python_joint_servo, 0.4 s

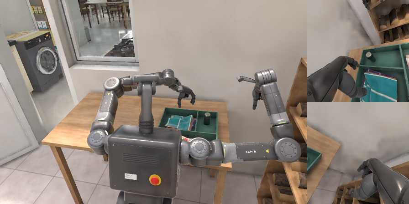R joints 129 85 -64 102 82 -102 27, 452 -499 982, 0 0 -100, 97 -26 0, 39, tips 15 9 124, 15 84 126, 6 43 74, -10 41 66, -22 39 59. L joints 130 8 -85 89 92 -65 31, 516 -141 913, 1 -1 -100, -57 82 -1, 69, tips 15 -5 125, 23 -89 126, 6 -89 126, -10 -40 66, -22 -39 60. Torso joints 91. Base. Camera -551 -209 1605, 82 21 -53, 20 -98 -6
right.servo_j([2.248, 1.491, -1.119, 1.784, 1.427, -1.786, 0.468])
right.gripper.move(0.039)
right.move_thumb(0.015, 0.009, 0.124)
right.move_index(0.015, 0.084, 0.126)
right.move_middle(0.006, 0.043, 0.074)
right.move_ring(-0.010, 0.041, 0.066)
right.move_little(-0.022, 0.039, 0.059)
left.servo_j([2.262, 0.146, -1.488, 1.549, 1.603, -1.129, 0.533])
left.gripper.move(0.069)
left.move_thumb(0.015, -0.005, 0.125)
left.move_index(0.023, -0.089, 0.126)
left.move_middle(0.006, -0.089, 0.126)
left.move_ring(-0.010, -0.040, 0.066)
left.move_little(-0.022, -0.039, 0.060)
torso.move(0.091)
base.move(0.000, 0.000, 0.000)

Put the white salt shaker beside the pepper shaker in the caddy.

right.servo_j([2.245, 1.493, -1.122, 1.784, 1.426, -1.781, 0.468])
right.move_thumb(0.015, 0.010, 0.124)
right.move_little(-0.021, 0.039, 0.059)
left.servo_j([2.267, 0.416, -1.463, 1.787, 1.658, -1.159, 0.500])
left.gripper.move(0.070)
